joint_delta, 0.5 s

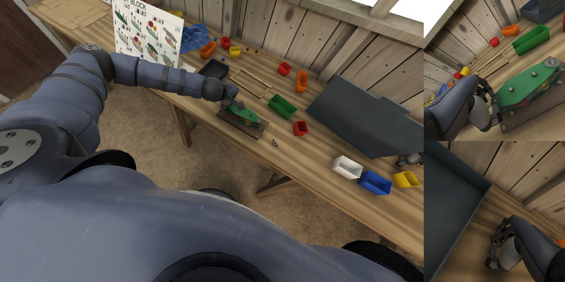R joints 33 55 -33 46 53 -39 20, 558 -655 846, 0 0 -100, 84 -55 0, 18, tips 17 24 107, 17 70 107, 6 44 74, -10 40 66, -21 39 60. L joints 70 38 -100 105 26 -56 74, 542 93 909, 7 0 -100, -96 28 -7, 9, tips 17 -30 107, 18 -63 108, 6 -45 65, -10 -42 57, -22 -41 52. Torso joints 791. Base. Head 20 66. Camera 106 20 1479, 39 14 -91, 33 -94 0

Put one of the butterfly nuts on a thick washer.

R500499500498501500498492t501505500i500492500m500500501r500500501l501500500 L500500500500501500500504t500503500i499497500m500500500r500501501l500500500 B500500500
